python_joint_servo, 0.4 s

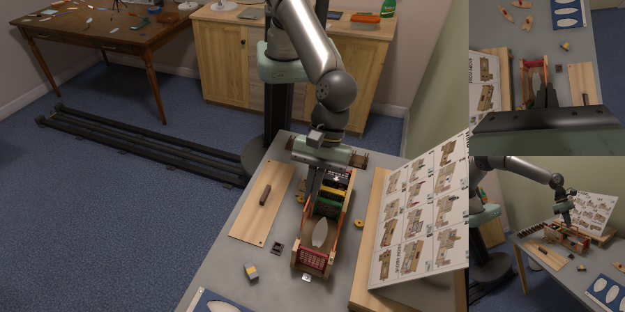R joints 14 59 33 60 129 -51 -128, 803 -20 154, 39 -18 -90, -42 -91 0, 2. Torso joints 459. Base. Camera 1229 -146 671, -73 -6 -68, -2 100 -6
arm.servo_j([0.239, 1.034, 0.573, 1.044, 2.246, -0.885, -2.231])
arm.gripper.move(0.002)
torso.move(0.459)
base.move(0.000, 0.000, 0.000)

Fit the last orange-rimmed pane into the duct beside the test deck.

arm.servo_j([0.224, 1.057, 0.540, 1.013, 2.263, -0.864, -2.249])
arm.gripper.move(0.000)
torso.move(0.460)
